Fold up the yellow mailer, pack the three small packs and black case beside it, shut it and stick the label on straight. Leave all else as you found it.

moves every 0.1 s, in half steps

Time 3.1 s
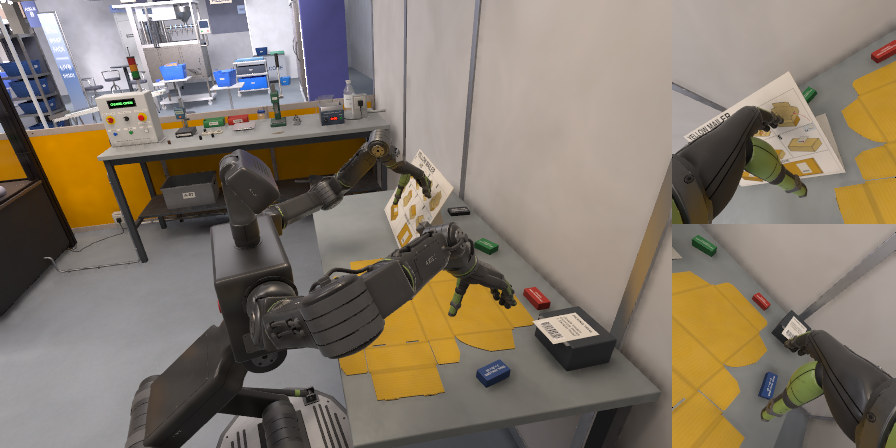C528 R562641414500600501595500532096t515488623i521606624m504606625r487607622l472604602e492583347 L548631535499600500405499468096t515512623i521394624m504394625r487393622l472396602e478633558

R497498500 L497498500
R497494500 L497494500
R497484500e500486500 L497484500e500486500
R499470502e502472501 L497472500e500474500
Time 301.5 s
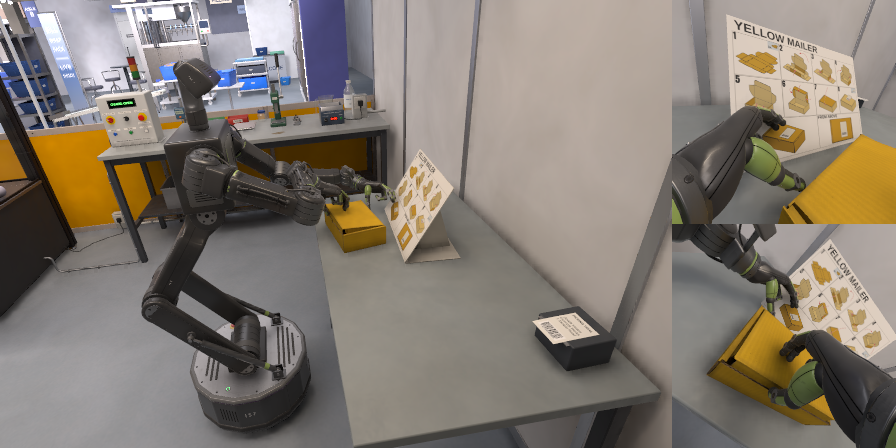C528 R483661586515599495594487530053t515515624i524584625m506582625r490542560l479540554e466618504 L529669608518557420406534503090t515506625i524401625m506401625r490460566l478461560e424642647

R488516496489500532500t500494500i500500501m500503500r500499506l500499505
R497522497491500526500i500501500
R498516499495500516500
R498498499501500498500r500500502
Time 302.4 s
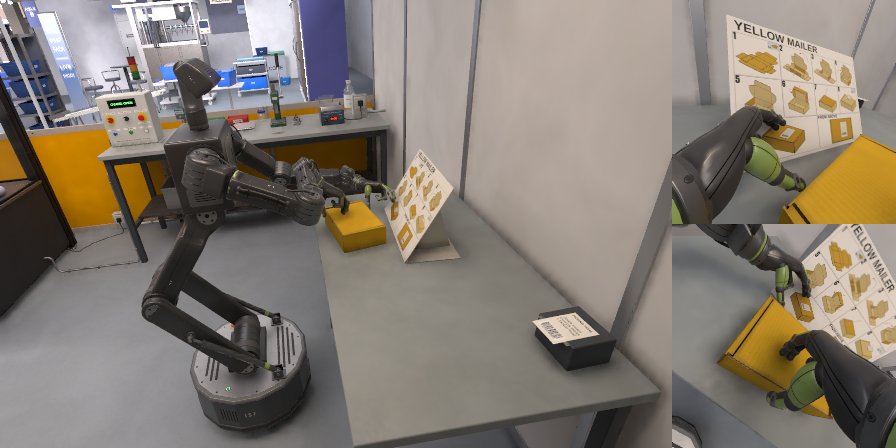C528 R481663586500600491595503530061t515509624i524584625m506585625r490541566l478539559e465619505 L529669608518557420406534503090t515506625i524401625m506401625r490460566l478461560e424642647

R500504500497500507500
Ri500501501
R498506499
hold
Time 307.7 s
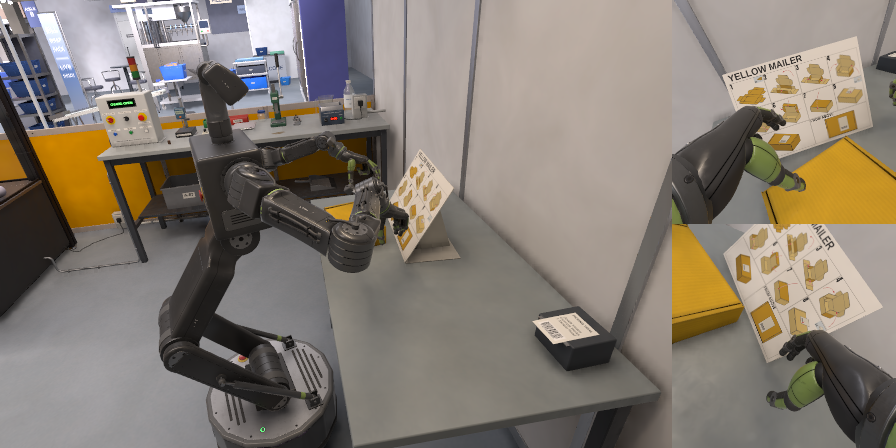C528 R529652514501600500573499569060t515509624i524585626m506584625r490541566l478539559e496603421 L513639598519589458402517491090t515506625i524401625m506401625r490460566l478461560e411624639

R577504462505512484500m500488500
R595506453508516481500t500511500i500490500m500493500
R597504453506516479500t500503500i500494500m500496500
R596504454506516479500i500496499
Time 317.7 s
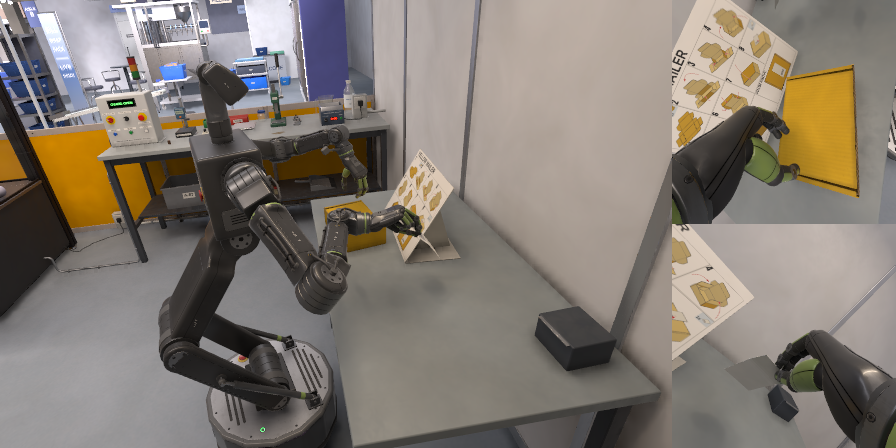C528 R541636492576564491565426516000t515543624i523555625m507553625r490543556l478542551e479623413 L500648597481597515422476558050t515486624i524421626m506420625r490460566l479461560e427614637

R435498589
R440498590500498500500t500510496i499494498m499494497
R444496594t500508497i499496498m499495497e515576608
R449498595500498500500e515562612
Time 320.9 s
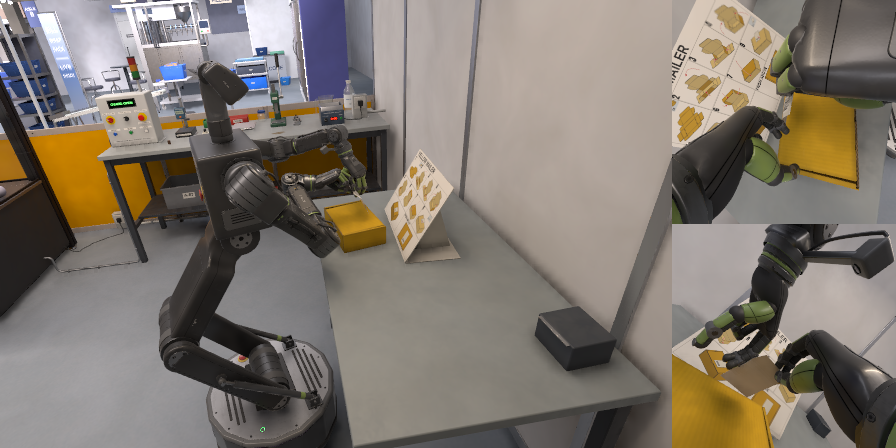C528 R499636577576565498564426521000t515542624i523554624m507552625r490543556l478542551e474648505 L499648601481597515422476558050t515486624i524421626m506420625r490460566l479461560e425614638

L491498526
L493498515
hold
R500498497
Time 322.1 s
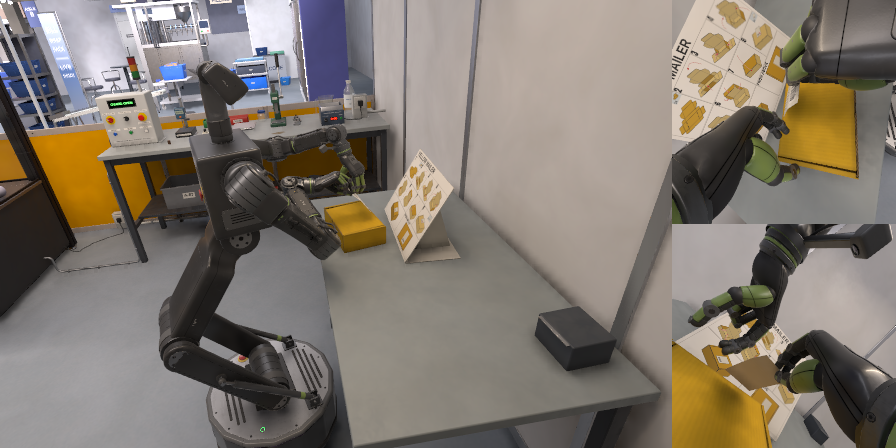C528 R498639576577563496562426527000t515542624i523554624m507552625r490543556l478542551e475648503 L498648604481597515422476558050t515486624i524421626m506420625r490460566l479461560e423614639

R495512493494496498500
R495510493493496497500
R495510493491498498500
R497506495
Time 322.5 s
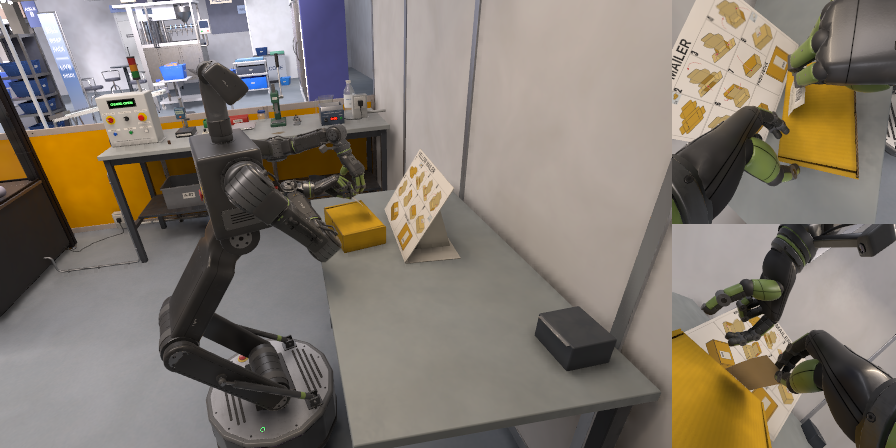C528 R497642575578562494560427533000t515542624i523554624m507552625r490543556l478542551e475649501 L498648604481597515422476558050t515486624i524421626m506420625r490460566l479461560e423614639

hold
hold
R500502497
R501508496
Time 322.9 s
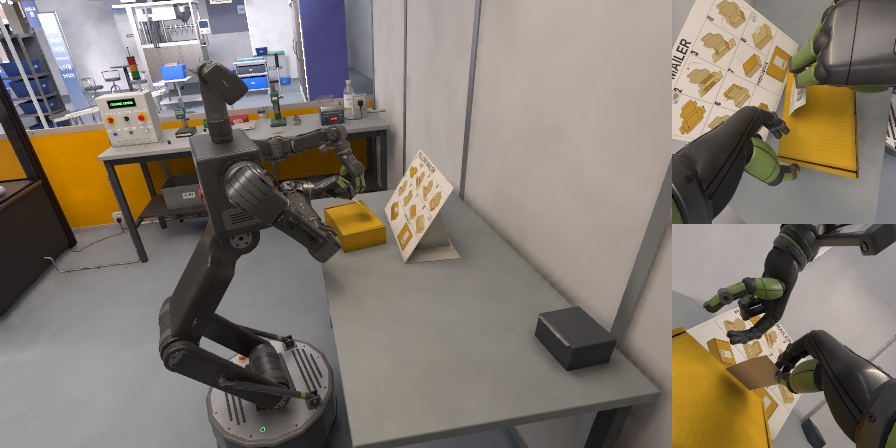C528 R497643575578562494560427533000t515542624i523554624m507552625r490543556l478542551e475649501 L498648604481597515422476558050t515486624i524421626m506420625r490460566l479461560e423614639

R499512494
R497514495498498499500e504502495
R488518493e499504494
R480524489e489510494 L501498493
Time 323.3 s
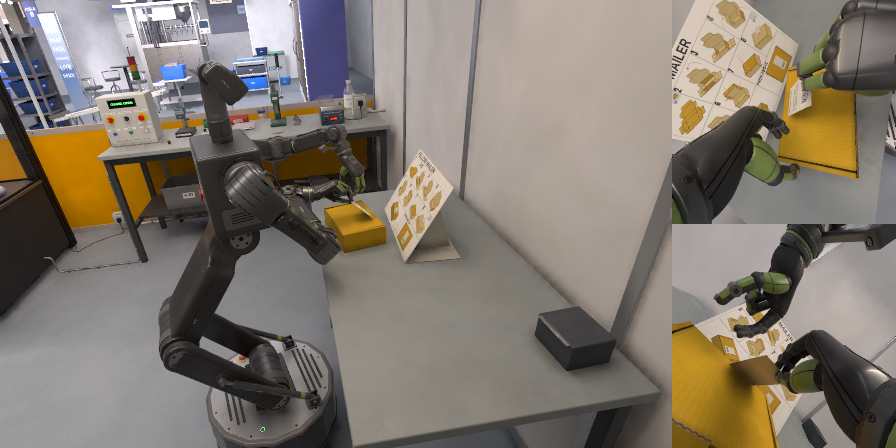C528 R496646574579561494559427534000t515542624i523554624m507552625r490543556l478542551e475650500 L498648604481597515422476558050t515486624i524421626m506420625r490460566l479461560e423614639

R476530488 L510514469
R476534491e473520489 L519530441
R481536492e464524487 L524538426
R484536492e469520488 L525540428
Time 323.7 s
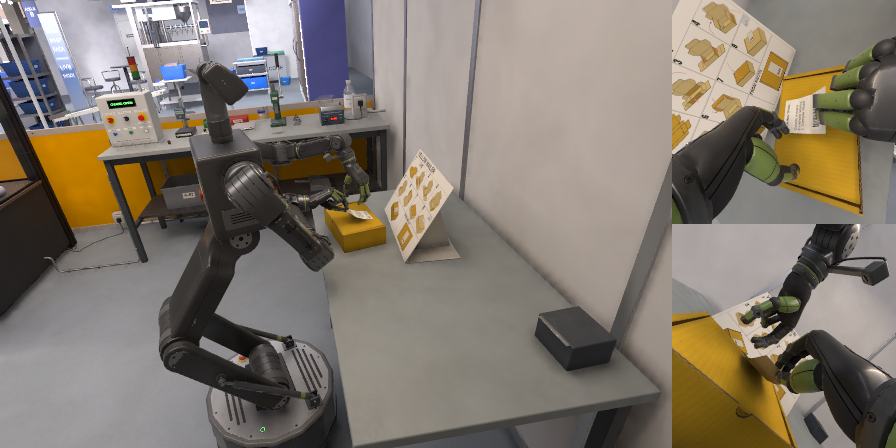C528 R492654573579561494560427534000t515542624i523554624m507552625r490543556l478542551e469655497 L502655592481597515422476558050t515486624i524421626m506420625r490460566l479461560e429617635

R488536493 L519540441
R489534494 L514538457
R493522497 L506536477
L500532490500500500500
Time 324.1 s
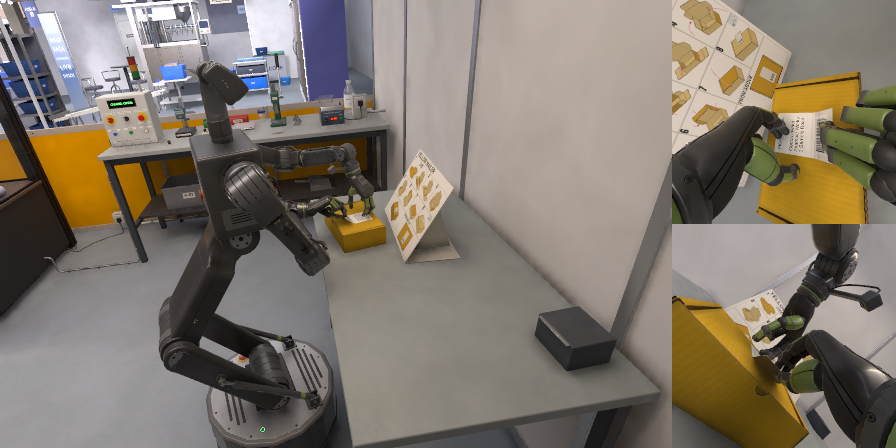C528 R490660572579561494559427534000t515542624i523555624m507552625r490543556l478542551e466657495 L506663585482597514422477558049t515486624i523423625m506420625r490460566l479461560e433622630

L498522499
Li501496501
Rt500510497i499494498 L493518502i501494501m500498501
Rt500508497 Li501492501
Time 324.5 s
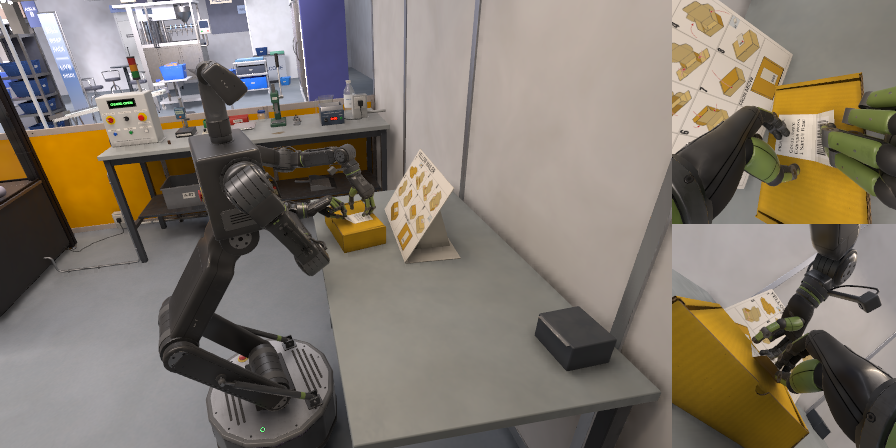C528 R490660572579561494559427534000t515542624i524555625m507552625r490543556l478542551e466657495 L506663584483598513422478559047t515486624i523426624m506422624r490460566l479461560e433622630

Rt500506498i499496498m499497498 Li501491501m501498502
Rt500502499i500499499m500499499 Li501490501m501497502
Rt500499500i500501500m500501500 Li501489501
Rt500497500i500504500m500503500 Li501488501
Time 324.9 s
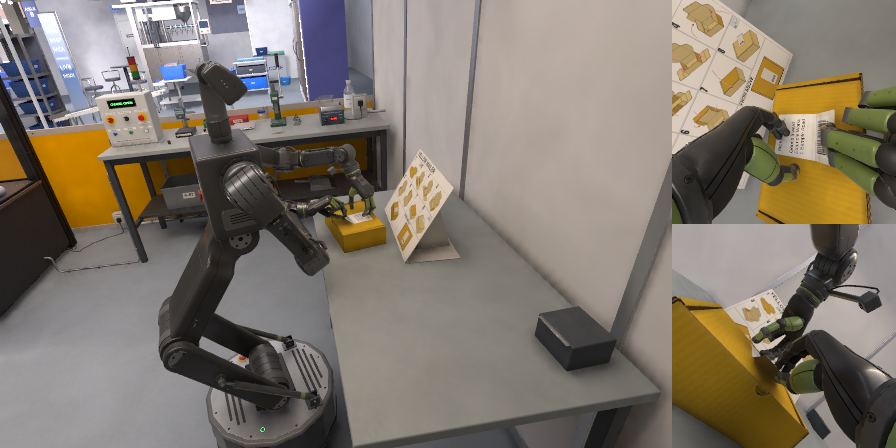C528 R490660572579561494559427534000t515541624i524555624m507553625r490543556l478542551e466657495 L506663584483598514422478559047t515486624i524425624m506422624r490460566l479461560e433622630

Rt500495500i500505500m500505500 Lm500496502
Rt500486499i500511500m500512500r500498504l500498504 Li501487501
Rt500486499i500507501r500499504l500499503 Li501486501
Rt499487499r500498507l501498506 Li501485502m500496503
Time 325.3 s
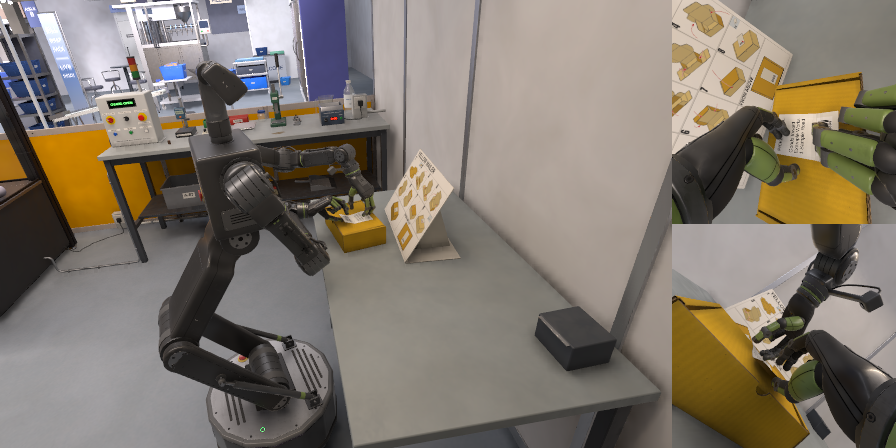C528 R490660572579561494559427534018t517530624i524564625m507563625r490541559l478541553e466657495 L506663585483598514422478559048t515486624i524425625m506421625r490460566l479461560e433622630

R497498497i500501501
Rr500500504l500500503 Li501484501
Rt497496500r500500502l500500502 Li501483500m500496502
Rr500500502l500500502 Li501483500
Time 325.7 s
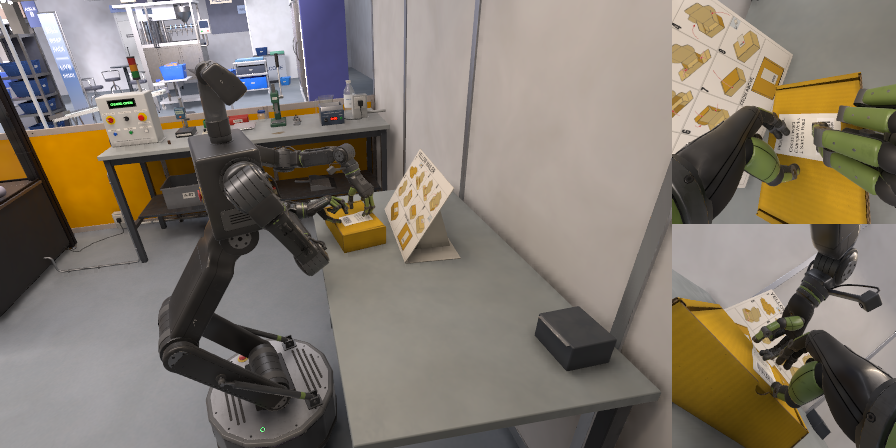C528 R489660572579561494559427534027t515524623i524565626m507565625r490541564l478540557e466657495 L506663585483598514422479559049t515486624i523423626m506421626r490460566l479461560e433622630

R500500497t499500501r500500502 Li501483499
R486498491t500501501r500500502e484510495 Li501483499
R472496480t500502501l501499501e470518486 Li501482499
R483486461500500503500t501503500e475520467 Lm500496501
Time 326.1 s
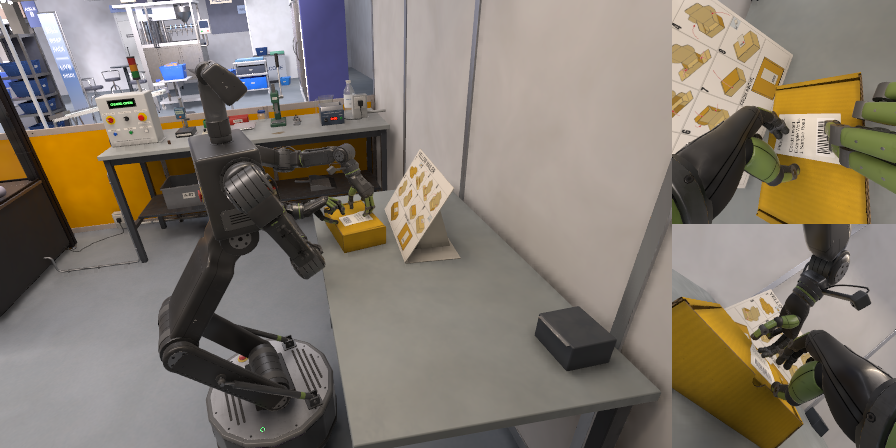C528 R486660569579562494560427534026t514525624i524565626m507565625r490540566l479539559e463659494 L506663585483598513422479559051t515486624i524420625m506421626r490460566l479461560e433623630

R504478441t501504500e480522445 L493522499
R525474431499500504500e476524429 L479522494
R541476425498500506500e472522423 L465522489
R553478425e496510425 L453522485i503489500m501498500
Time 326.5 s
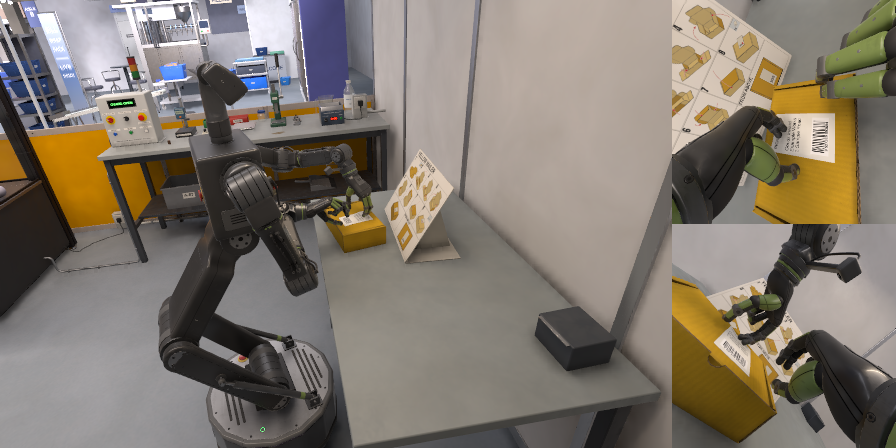C528 R490655557576565494562430534022t515528624i524565626m507565625r490540566l479539560e458664479 L504662584484598513421479558055t515486624i521414625m506418626r490460566l479461560e431623631

R561482425499502502500e522498428 L447524483i503493501m501499500
R565484429497502503500e535488431 L447524480i503498501
R567484431499500504500e540482429 L449524484i503503501m500502499
R565484429499500504500e538478425 L449524487i503509501m500503499
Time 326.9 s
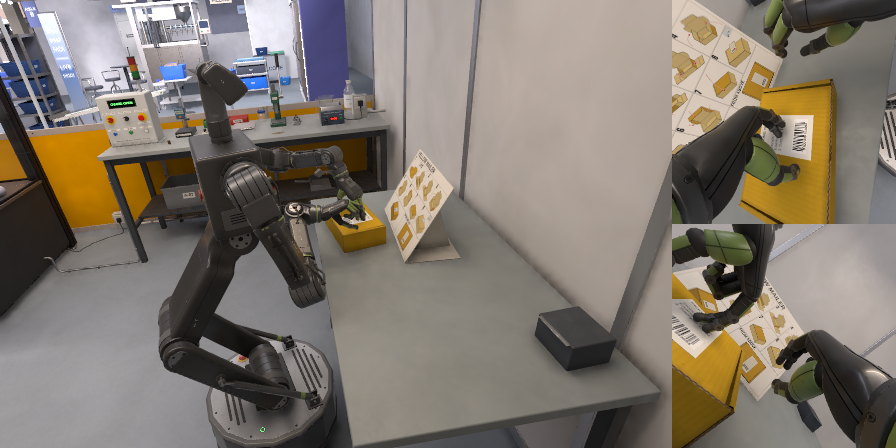C528 R506652539574567493564432535022t515528624i524565626m507565625r490540566l479539560e464662464 L494663580485598512421481558060t515486624i521404625m507418626r490460566l479461560e425624633

R560486433e532476428 L447522486i504513501
R537490458 L446522487i504517502
L452520489i503518501
L480520502i503516500
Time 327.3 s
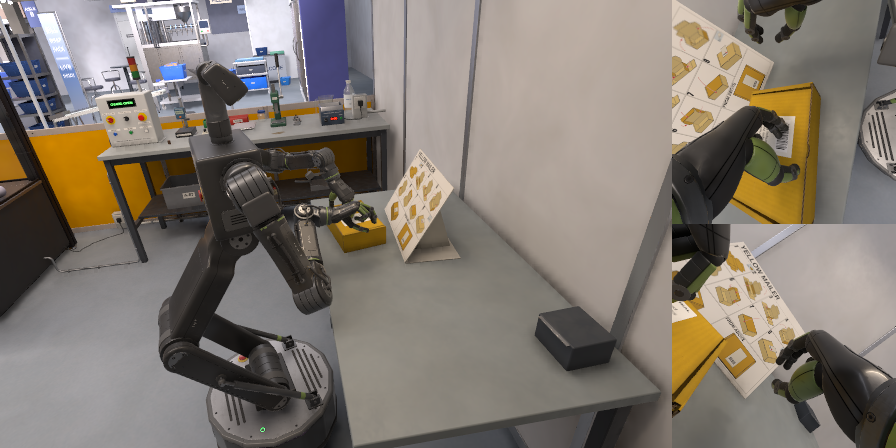C528 R512650532574567493565433535022t515528624i524565626m507565625r490540566l479539560e469658453 L487663577485598513421480558053t515486624i524417626m507420625r490460566l479461560e421625635

L513518513i502514500
L530516520
R500500500499500502500 L538516523i499506500
L541514523i500499500
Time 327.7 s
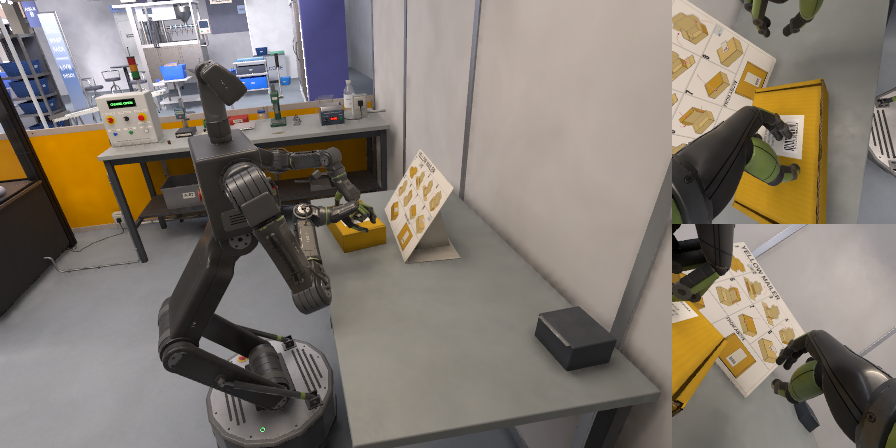C528 R512650532573568492565433536022t515528624i524565626m507565625r490540566l479539560e469658454 L493664580482597513422478559042t515486624i526433624m507426623r490460566l479461560e425625633

L542512521i500494501m499494502
L542510521i500491501m499492503
L542510518i500488502m499491503
L542510518i500486502m499490504
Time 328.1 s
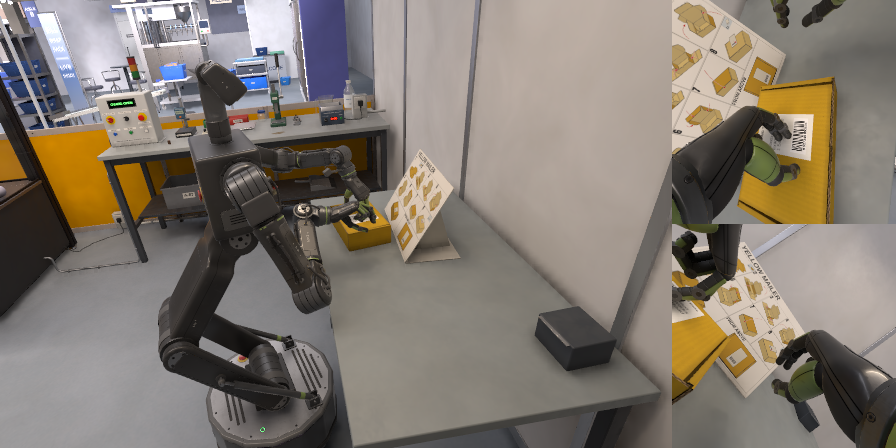C528 R512650532573568492565433536022t515528624i524565626m507565625r490540566l479539560e469658454 L502664583482597514422477559042t515486624i525431624m506426623r490460566l479461560e430623631

L540510517i500485502m499489504
L526512513i499483501m499489503
L508508509i498484501m499489503e504494501
L498486509i499485500m499489502e502484507
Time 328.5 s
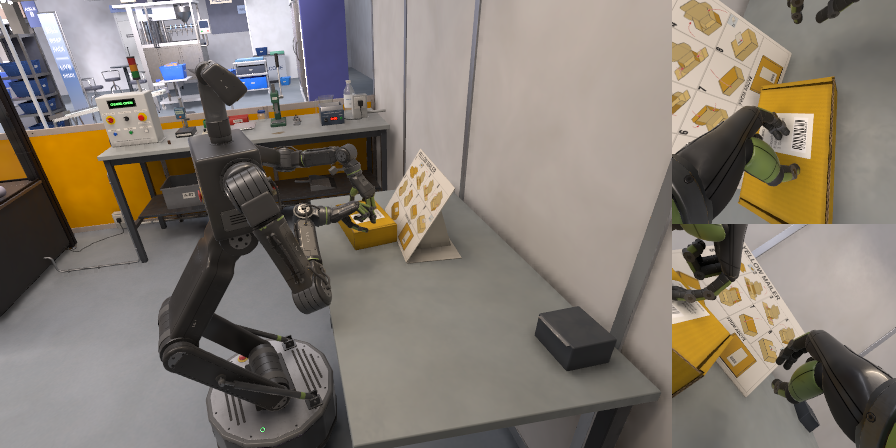C528 R512650532573568492565433536022t515528624i524565626m507565625r490540566l479539560e469658454 L507663585482597514422477559050t515486624i523421625m506421626r490460566l479461560e434622629

L494460513i499486500m500489502
L480446530i500498500m500495501
R498498499 L464448551i501507500m501505499
L454454563i501509500m501508498
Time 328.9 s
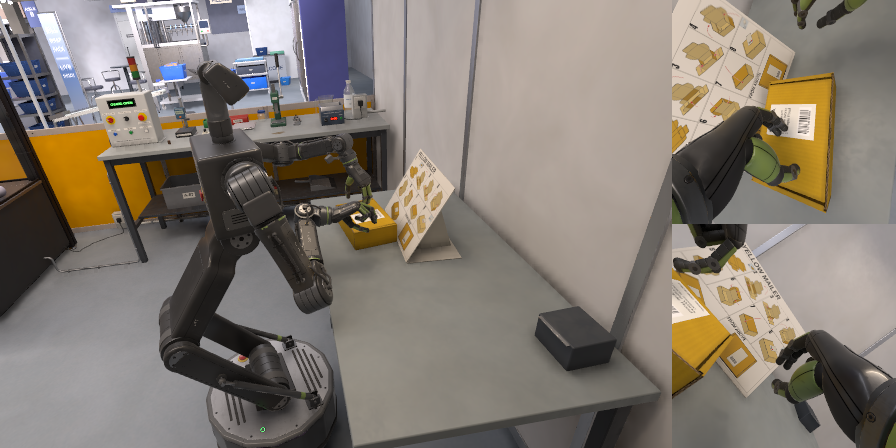C528 R513650532573568492565433536022t515528624i524565626m507565625r490540566l479539560e469658454 L502653593481597515422476558055t515486624i523416625m506415627r490460566l479461560e430617634

L452460569i501507500
L453464570
L455464569m500501500
L455464569
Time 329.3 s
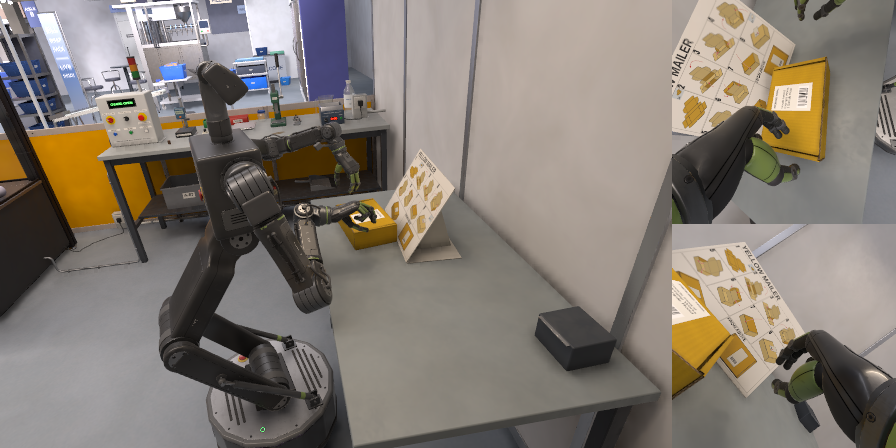C528 R512650532573568492565433536022t515528624i524565626m507565625r490540566l479539560e469658454 L492645609481597515422476558051t515486624i524421625m506420625r490460566l479461560e418612642

L456466564
L471478539
hold
hold
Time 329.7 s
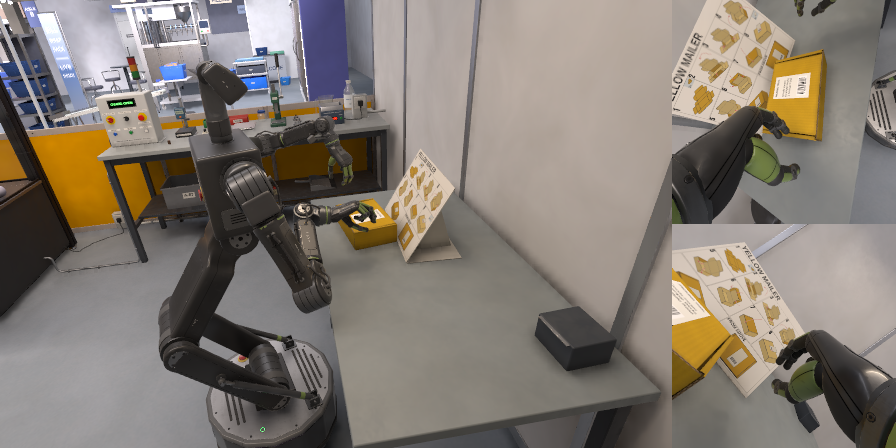C528 R512650532573568492565433536022t515528624i524565626m507565625r490540566l479539560e469658454 L487642616481597514422476558050t515486624i524421626m506420625r490460566l479461560e411609645

hold
hold
hold
hold
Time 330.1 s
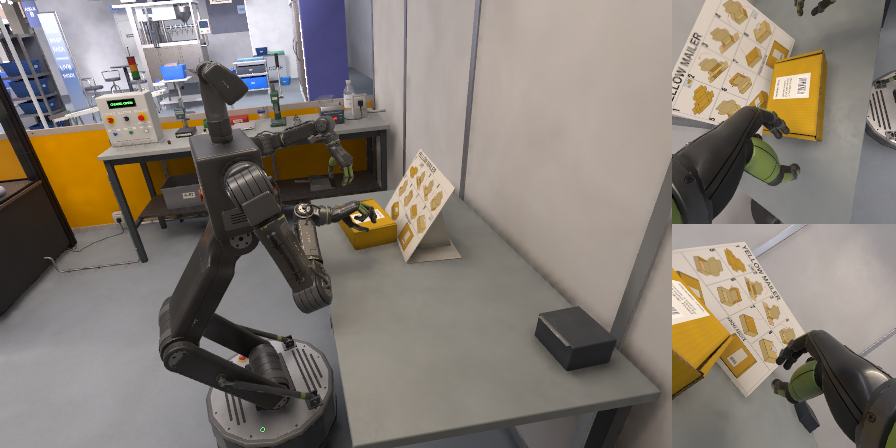C528 R512650532573568492565433536022t515528624i524565626m507565625r490540566l479539560e469658454 L487642616481597515422476558050t515486624i524421626m506420625r490460566l479461560e411609645

hold
hold
hold
hold
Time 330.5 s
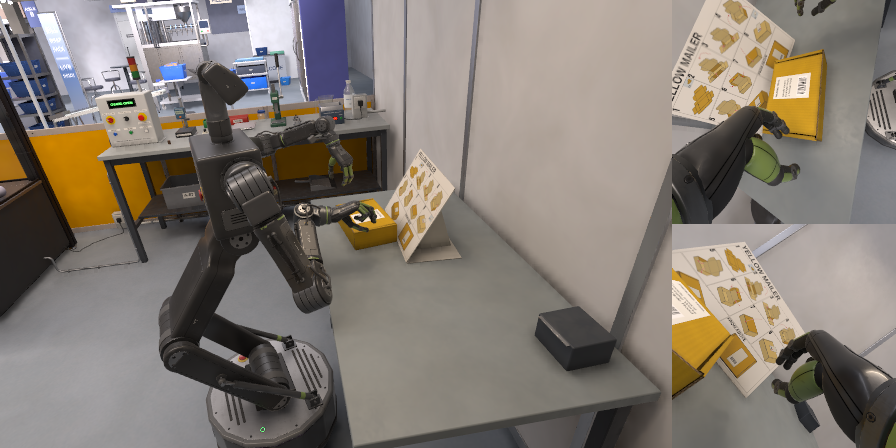C528 R512650532573568492565433536022t515528624i524565626m507565625r490540566l479539560e469658454 L487642616481597515422476558050t515486624i524421626m506420625r490460566l479461560e411609645

done
